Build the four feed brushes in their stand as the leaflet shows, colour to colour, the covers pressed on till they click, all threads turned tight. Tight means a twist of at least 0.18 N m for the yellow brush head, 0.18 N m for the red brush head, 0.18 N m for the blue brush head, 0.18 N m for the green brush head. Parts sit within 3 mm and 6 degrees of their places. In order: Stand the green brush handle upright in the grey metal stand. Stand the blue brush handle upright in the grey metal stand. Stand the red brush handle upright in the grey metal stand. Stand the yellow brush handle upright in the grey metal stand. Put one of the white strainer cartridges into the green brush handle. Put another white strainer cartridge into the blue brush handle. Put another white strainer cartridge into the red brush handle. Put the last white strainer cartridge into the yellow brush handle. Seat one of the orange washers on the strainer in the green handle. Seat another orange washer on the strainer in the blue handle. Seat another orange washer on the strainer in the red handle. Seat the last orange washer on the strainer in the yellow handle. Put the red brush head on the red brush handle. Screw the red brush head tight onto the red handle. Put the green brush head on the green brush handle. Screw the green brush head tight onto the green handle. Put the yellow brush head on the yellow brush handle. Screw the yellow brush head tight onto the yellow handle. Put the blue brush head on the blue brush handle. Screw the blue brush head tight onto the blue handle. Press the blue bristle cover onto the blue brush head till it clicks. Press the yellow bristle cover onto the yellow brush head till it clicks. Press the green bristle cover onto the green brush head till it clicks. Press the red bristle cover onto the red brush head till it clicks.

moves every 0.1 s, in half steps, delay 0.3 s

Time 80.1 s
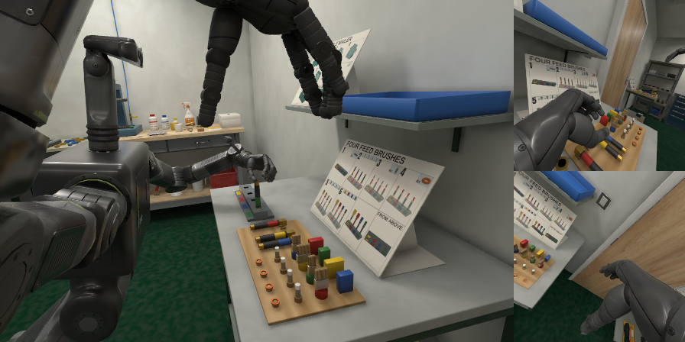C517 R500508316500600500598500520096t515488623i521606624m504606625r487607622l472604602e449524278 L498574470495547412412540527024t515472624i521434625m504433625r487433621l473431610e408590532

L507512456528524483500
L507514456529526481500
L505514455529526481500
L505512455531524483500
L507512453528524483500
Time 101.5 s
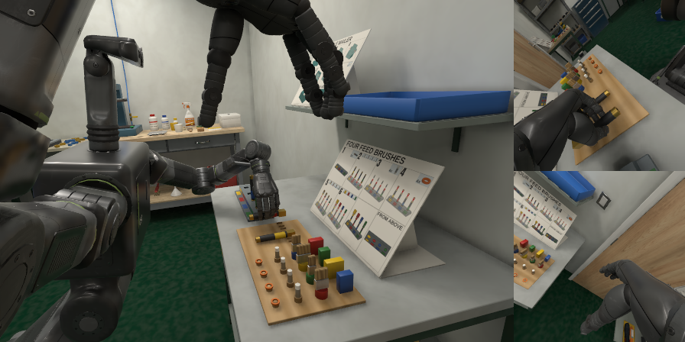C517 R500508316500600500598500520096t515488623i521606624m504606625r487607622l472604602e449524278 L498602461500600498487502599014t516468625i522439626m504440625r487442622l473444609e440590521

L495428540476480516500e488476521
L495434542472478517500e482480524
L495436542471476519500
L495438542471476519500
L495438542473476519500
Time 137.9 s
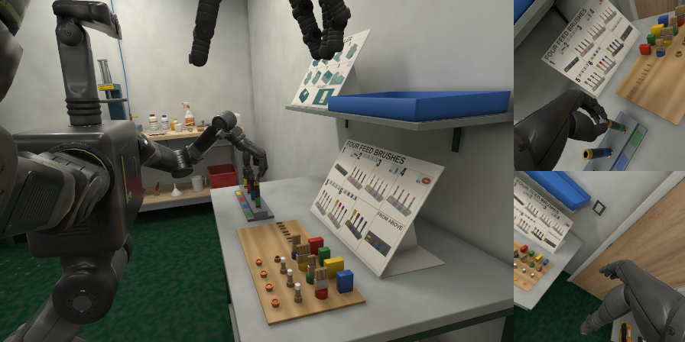C517 R500494316501600500598499520096t515488623i521606624m504606625r487607622l472604602e449510279 L494579490499600502403499523004t516463625i524444625m506444625r490459561l479460555e416573530

Lt501496499i499501500m500502499
Lt500499500i500501500m500501500
Lt500501500i500500499m500499500
Lt500501500i500499500
Lt500502500i500498500m500498500
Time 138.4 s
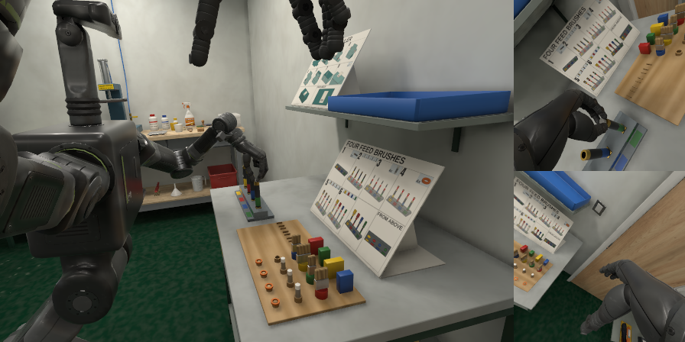C517 R500494316501600500598499520096t515488623i521606624m504606625r487607622l472604602e449510279 L494580490499600502403499523004t516463625i524443626m506444625r490459561l479460555e416573530

Lt500502500i500497500m500497500
Lt500506500i500494500m500494500r500500501l500500501
Lt500504500i500496500r500500502l500500502
Ll500501503
Lr500500502
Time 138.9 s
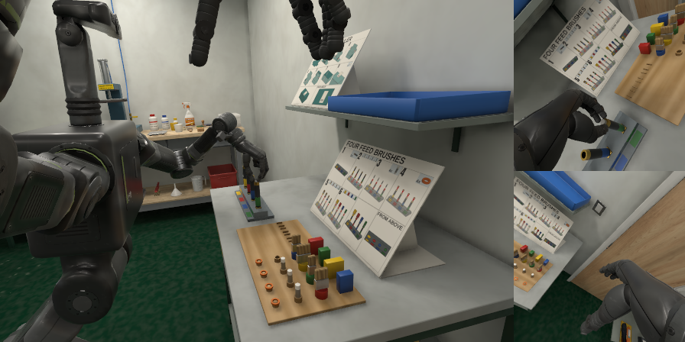C517 R500494316501600500598499520096t515488623i521606624m504606625r487607622l472604602e449510279 L494580490500600502403499523010t516466625i524441625m506441626r490459561l479460555e416573530

Lr500500502
Lt499500499l500500501
Lr500501502
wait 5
L500500500
hold
hold
L501476496500502500500t500501500i500499500m500499500
L503456483500504500500
L508464452499510499500
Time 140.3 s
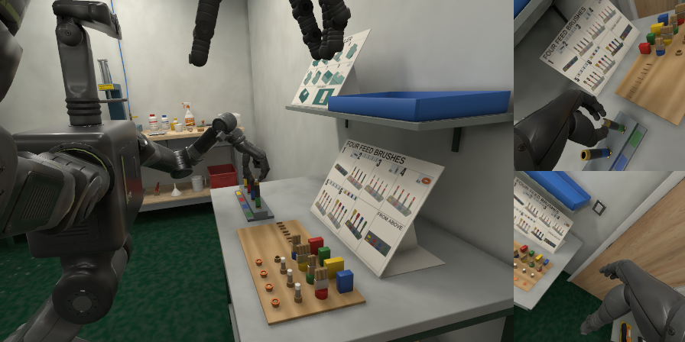C517 R500494316501600500598499520096t515488623i521606624m504606625r487607622l472604602e449510279 L495580490499600502403499523017t515469624i524437625m506437626r491460566l478461559e416573530

L512490419500518500500
L514512399500522500500
L516520392500524500500
L516524390497524500500
L514524391497524500500
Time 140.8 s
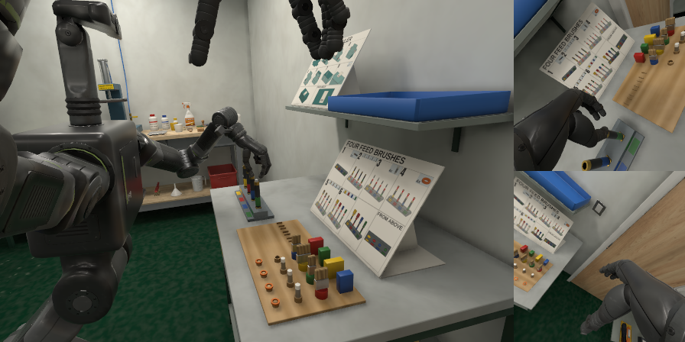C517 R500494316501600500598499520096t515488623i521606624m504606625r487607622l472604602e449510279 L496575481500600502404499529019t515470624i524436625m506436626r491460566l478461559e425573527

L516524390497524500500
L516524390499526499500
L516524392499526499500
L514524391499524499500
L514524391499524501500
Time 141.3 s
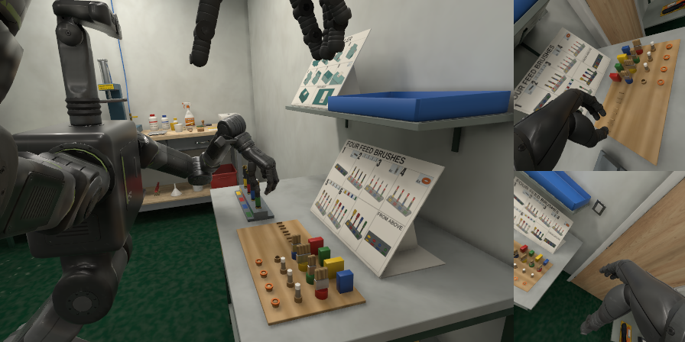C517 R500494316501600500598499520096t515488623i521606624m504606625r487607622l472604602e449510279 L500580454500600502412499548019t515470624i524436625m506436626r491460566l478461559e440578514

L514522394497524500500
L514522394497524500500
L514524394499524499500
L514526394499524499500
L514528397499524499500
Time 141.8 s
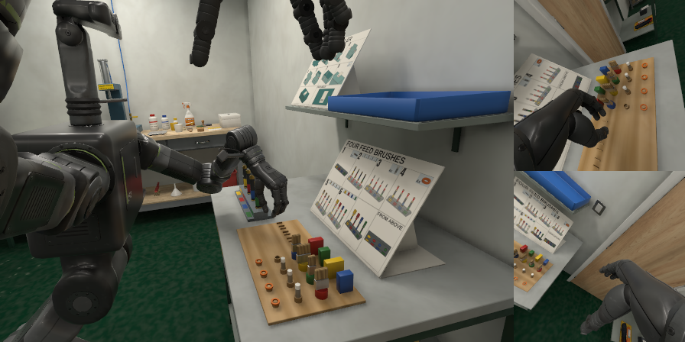C517 R500494316501600500598499520096t515488623i521606624m504606625r487607622l472604602e449510279 L505587427500600501424499565019t515470624i524436625m506436626r491460566l478461559e452581498

L509534425499518499500
L505540452499510499500
L501530482
hold
hold
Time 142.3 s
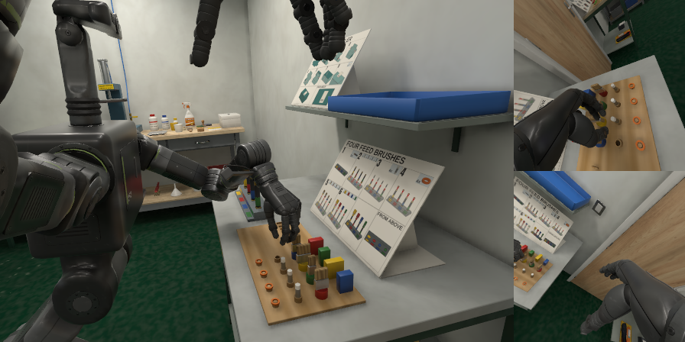C517 R500494316501600500598499520096t515488623i521606624m504606625r487607622l472604602e449510279 L509594402500600501439499579019t515470624i524436625m506436626r491460566l478461559e460582481

hold
hold
L499518504
L499536504t500498500i500503500m500503500
L499542504t500496500i500505500m500506500
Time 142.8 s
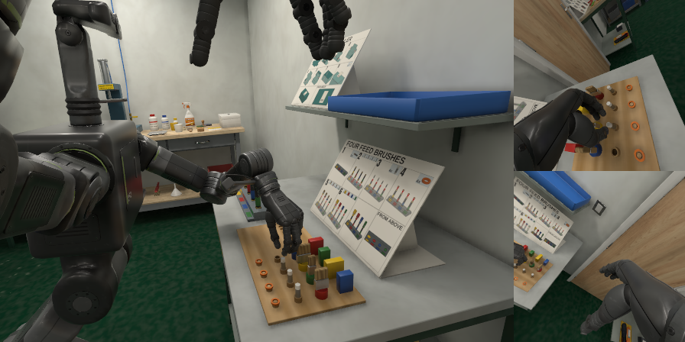C517 R500494316501600500598499520096t515488623i521606624m504606625r487607622l472604602e449510279 L509598400500600500439500580019t515470624i524436625m506436626r491460566l478461559e459584480

L499526504500502500500t500496500i500505500
L499512501t500496500i499505500m500506499
L499504501t500496500i499505500m500506500
Li500505500m500505500
Lt500501500i500503500m500501500
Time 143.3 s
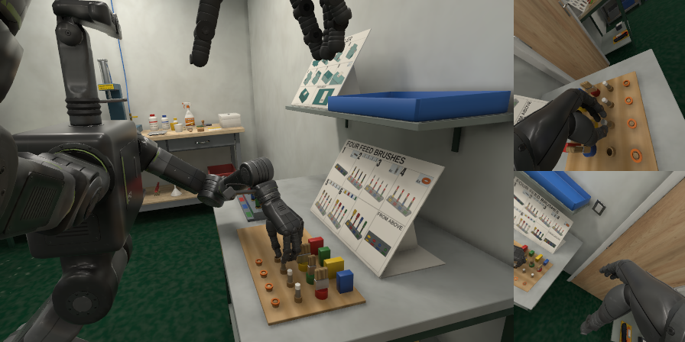C517 R500494316501600500598499520096t515488623i521606624m504606625r487607622l472604602e449510279 L509604400500600500440500580011t515467624i524441625m506441626r491460566l478461559e457587480

Lt501496499i500502499m500501499r499500499
Lr500500497l501500498
Lt501493498i499502499m500502499r500500497
Lt500495499r500500497l501500497
Li499503499r500499498
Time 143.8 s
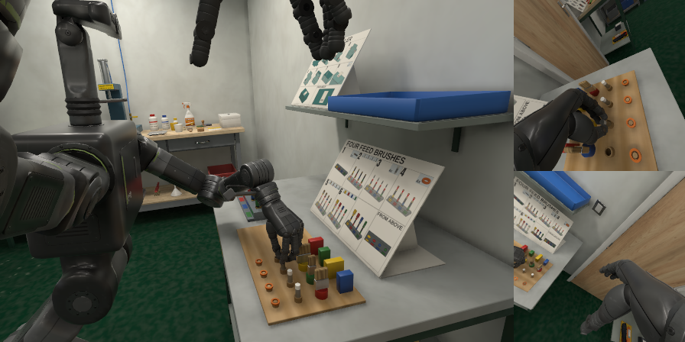C517 R500494316501600500598499520096t515488623i521606624m504606625r487607622l472604602e449510279 L509605400500600500440500580005t515466624i524445626m506446625r490460566l478461559e456587480

L500484503r500499498l500499498
L500462503
L497440509500498500500
L496436518500496500500
L492438545500492500500
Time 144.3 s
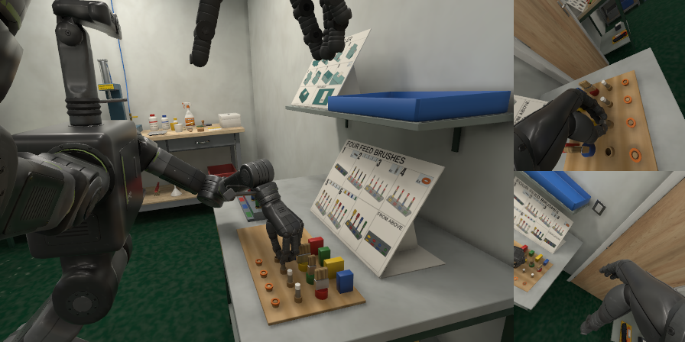C517 R500494316501600500598499520096t515488623i521606624m504606625r487607622l472604602e449510279 L509605400500600500440500580004t515464624i524444626m507445625r490459562l479460555e457587480

L488448575500486500500
L483454601500482500500
L480460612500480500500
L481462616500480500500
L481464616501480501500
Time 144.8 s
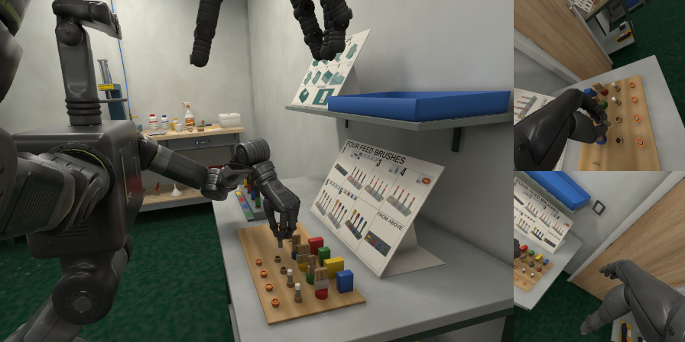C517 R500494316501600500598499520096t515488623i521606624m504606625r487607622l472604602e449510279 L508591408500600500436500577004t515464624i524444626m507445625r490459561l479460555e459582485

L481464616500478503500
L480464615500478503500
L481464616500478500500
L481462616500480500500e451482561
L481462616501480501500
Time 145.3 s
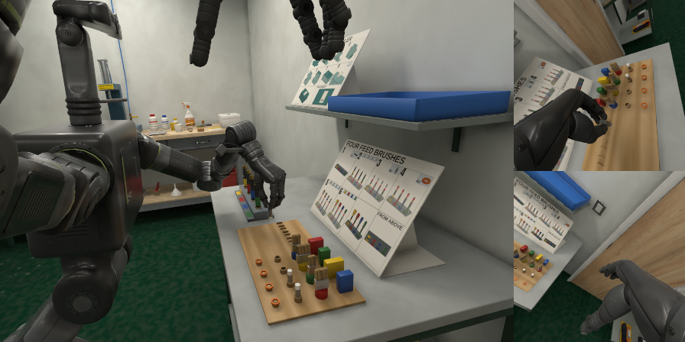C517 R500494316501600500598499520096t515488623i521606624m504606625r487607622l472604602e449510279 L503582435500600500424500564004t515464624i524444626m507445625r490459561l479460555e450579504

L481462616501480501500
L480466618501478501500
L480468618500478500500
L482474619500478500500
L482480619501478501500
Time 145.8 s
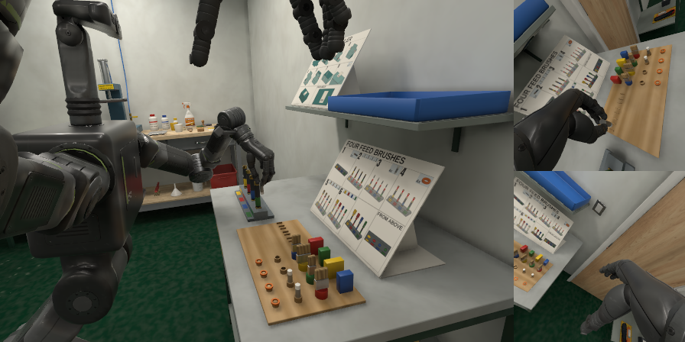C517 R500494316501600500598499520096t515488623i521606624m504606625r487607622l472604602e449510279 L498573463500600500413500550004t515464624i524444626m507445625r490459561l479460555e437574519

L482488622501478501500
L480494620501480501500
L481502608500482500500
L485512584500486500500e446494515
L494514552500490500500
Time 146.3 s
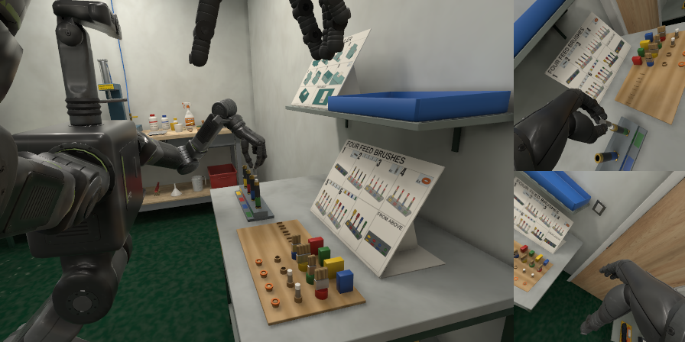C517 R500494316501600500598499520096t515488623i521606624m504606625r487607622l472604602e448510279 L494567492500600500406500533004t515464624i524444626m507445625r490459561l479460555e420568531

L499510524
hold
hold
hold
L500508500501500504500
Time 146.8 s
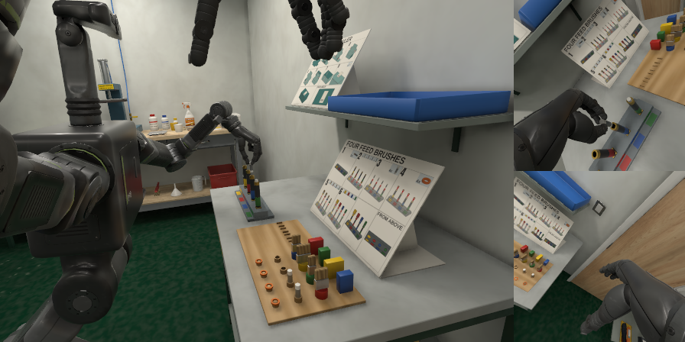C517 R500494316501600500598499520096t515488623i521606624m504606625r487607622l472604602e449510279 L490569510500600500403500523004t515464624i524444626m507445625r490459561l479460555e408566535

L500518500503500506500t501495499
L501520499501500504500
L501518499
L500520500
L499526501
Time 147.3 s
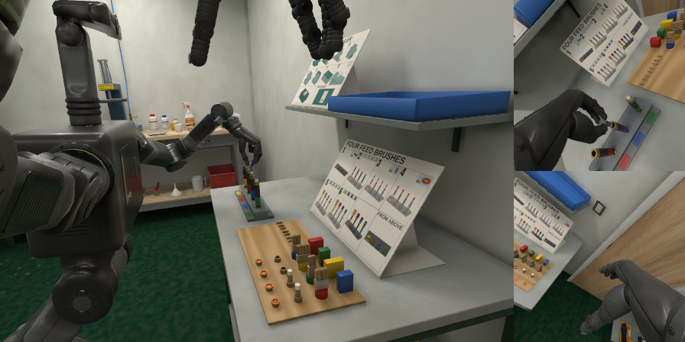C517 R500494316501600500598499520096t515488623i521606624m504606625r487607622l472604602e449510279 L490571510498600501403497523004t515464624i524444626m507445625r490459561l479460555e408567535

L499528501
L500526500
L500520500
L500514500
L500508500
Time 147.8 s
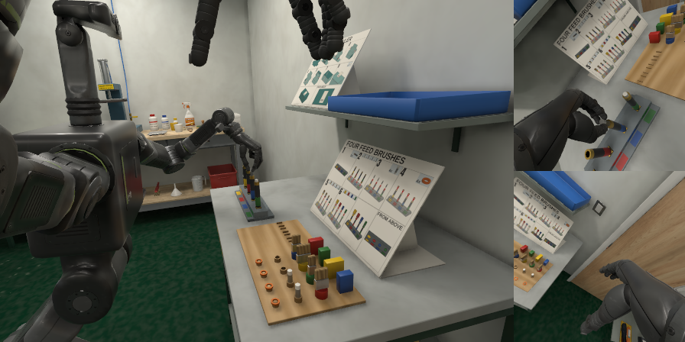C517 R500494316501600500598499520096t515488623i521606624m504606625r487607622l472604602e449510279 L491577510497600501403497523004t515464625i524444626m507445625r490459561l479460555e406569534

hold
hold
hold
Lt501498499i500502499m500501499
Lt500499500i500501500m500501500
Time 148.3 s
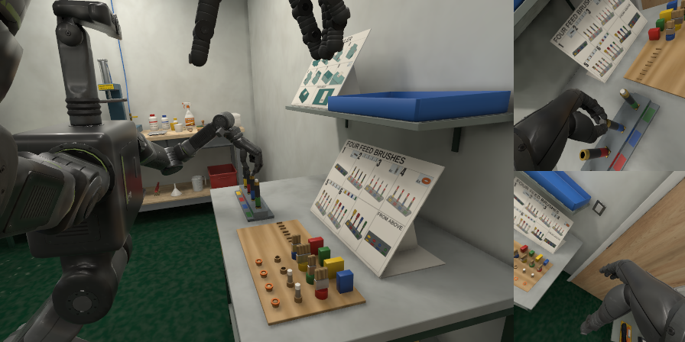C517 R500494316501600500598499520096t515488623i521606624m504606625r487607622l472604602e449510279 L490580509497600501403497523004t515464625i524444626m507445625r490459561l479460555e404570534

Lt500501500i500499500m500499500
Lt500502500i500498500m500498500
Lt500502500i500497500m500497500
Lt500503500i500497500m500497500
Lt500504500i500495500m500494500r500500502l500500502
Lt500502500
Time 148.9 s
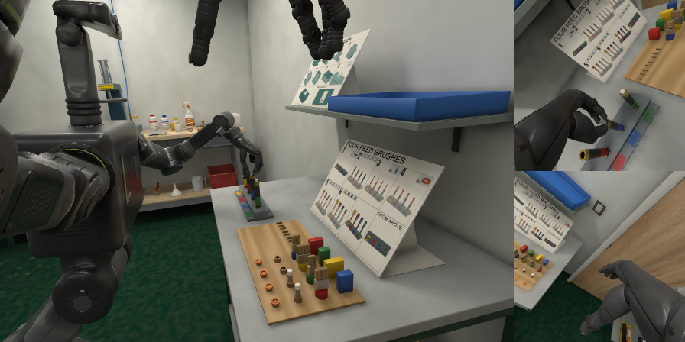C517 R500494316501600500598499520096t515488623i521606624m504606625r487607622l472604602e449510279 L491580509497600501403497523007t515466625i524443626m507444625r490459561l479460555e404570534

Lr500500502
Lr500500502l500500502
hold
Lr500500502
Ll500501501
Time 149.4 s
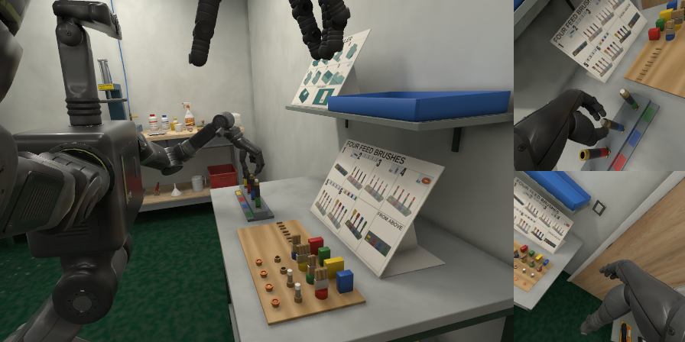C517 R500494316501600500598499520096t515488623i521606624m504606625r487607622l472604602e449510279 L491580509497600501403497523017t515469625i524437626m507437625r490459564l478460558e404570534

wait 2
L503476491500502500500t500501500i500499500m500499500l501500501
L504454476500504500500
L509456442500510500500
L515478411499514501500
L519496387500518500500
L518504381499520499500
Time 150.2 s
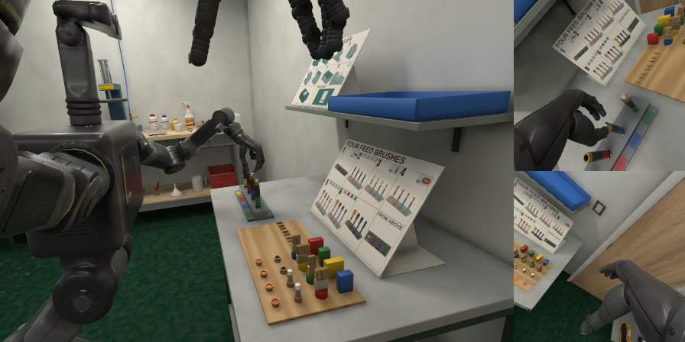C517 R500494316501600500598499520096t515488623i521606624m504606625r487607622l472604602e449510279 L491575507497600501403497524018t515470625i524437626m507437625r490459566l479461560e407569534

L518512381499520499500
L518516381499520499500
L518518381499520499500
L518520381499520499500
L517522380499520499500
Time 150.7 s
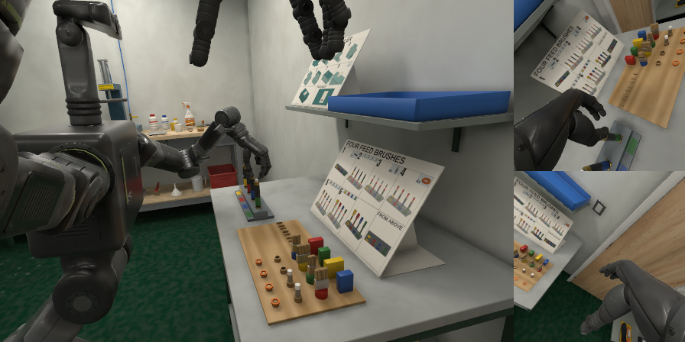C517 R500494316501600500598499520096t515488623i521606624m504606625r487607622l472604602e449510279 L496575479497600501408497539019t515470625i524436626m507437625r490459566l479461560e424573527

L518522381499520499500
L519522384499518499500
L519522384499518499500e557520422
L517522382499520499500
L516522381499520499500
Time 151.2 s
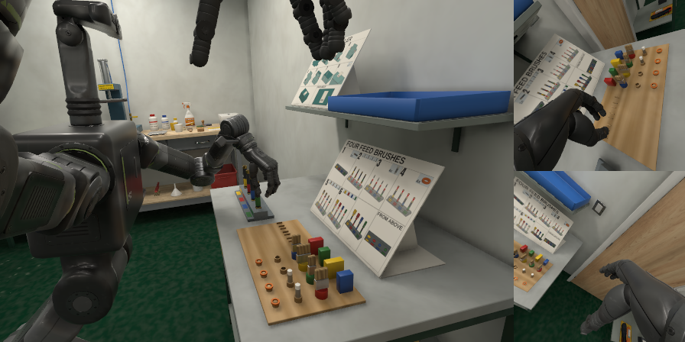C517 R500494316501600500598499520096t515488623i521606624m504606625r487607622l472604602e449510279 L501581450498600501416498554019t515470625i524436626m507437625r490459566l479461560e441578513

L519520384499520499500
L517522382499520499500
L519522384497520497500e542484434
L516522384497518497500e540480436
L517522385499518499500
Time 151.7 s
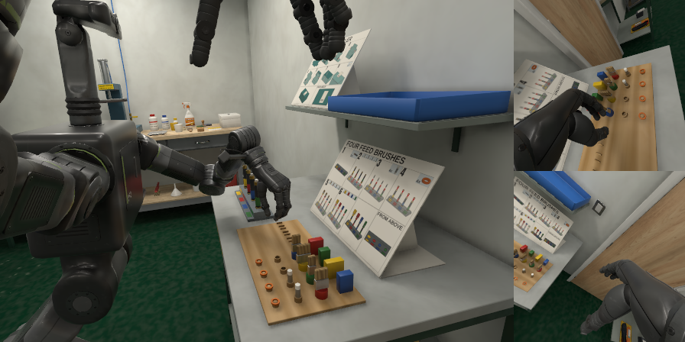C517 R500494316501600500598499520096t515488623i521606624m504606625r487607622l472604602e448510279 L506586421498600501426498567019t515470625i524436626m507437625r490459566l479461560e455581494

L516526390499518499500
L513534415499514499500
L508540446499510499500
L501528479
L500512494
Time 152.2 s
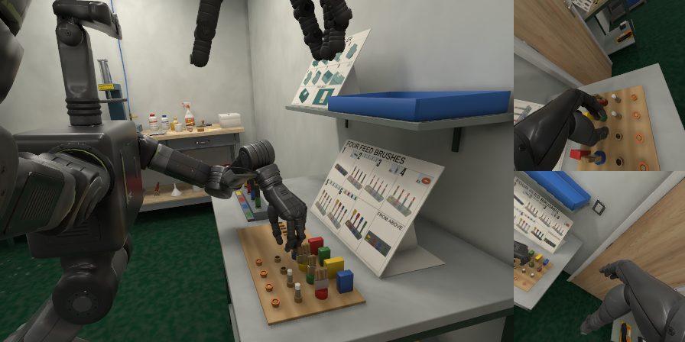C517 R500494316501600500598499520096t515488623i521606624m504606625r487607622l472604602e449510279 L511593392499600501437499578019t515470625i524436626m507437625r490459566l479461560e464578476

hold
hold
hold
L499518501
L499536504499500499500t500495500i500504500m500503500
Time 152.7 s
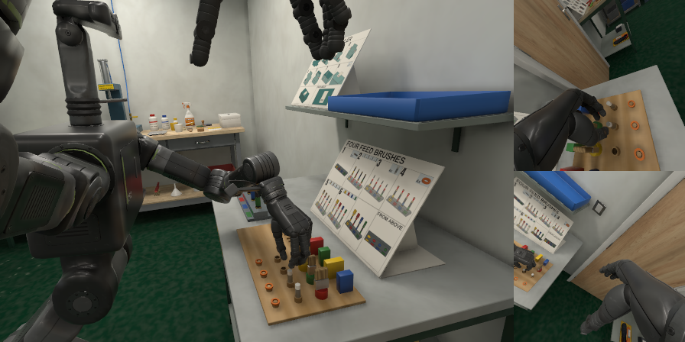C517 R500494316501600500598499520096t515488623i521606624m504606625r487607622l472604602e449510279 L512598387500600501440499580019t515470625i524436626m507437625r490459566l479461560e464580471

L499540504t500493500i500506500m500505500
L499526504i500506500m500505500
L499512501t500494500i499506500m500506500
Lt500494500i499506500m500506500
Lt500498499i500502499m500501499
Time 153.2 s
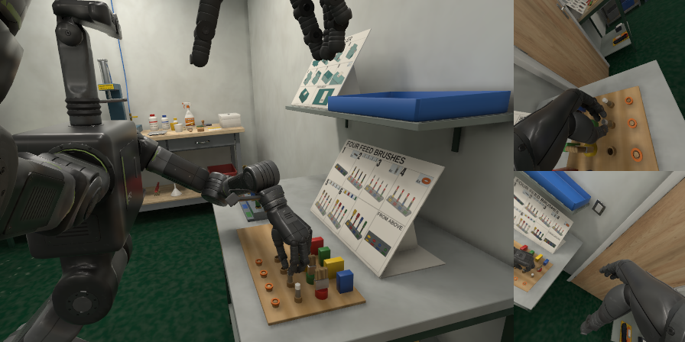C517 R500494316501600500598499520096t515488623i521606624m504606625r487607622l472604602e449510279 L512604388500600500440500580010t515465625i524441626m507440626r490459566l479461560e462582471

Lt501494497i499503498m499501498r500500499l500500499
L499500501r500500497l500500497
Lt501494498
Lt501495499m500502500r500500497l500500497
hold
